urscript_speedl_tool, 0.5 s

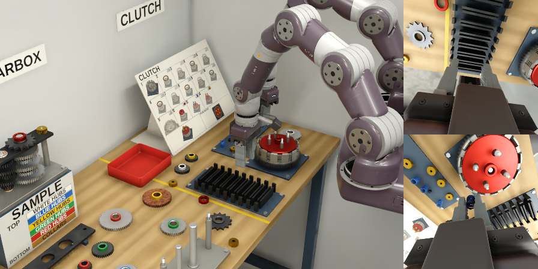R 195 870 1614, -1 100 0, 58 1 -82, 16. L 128 884 1401, 1 100 0, 53 0 84, 45. Base. Camera 1019, 0 50 87, 100 0 0

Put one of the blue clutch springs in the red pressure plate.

speedl(in_tool([0.011, 0.060, 0.019, 0.01, 0.01, 0.05]), a=5) # right
rq_move(224) # right
speedl(in_tool([0.000, 0.000, 0.000, 0.00, 0.00, 0.00]), a=5) # left
rq_move(133) # left
set_base([0.000, 0.000, 0.000])
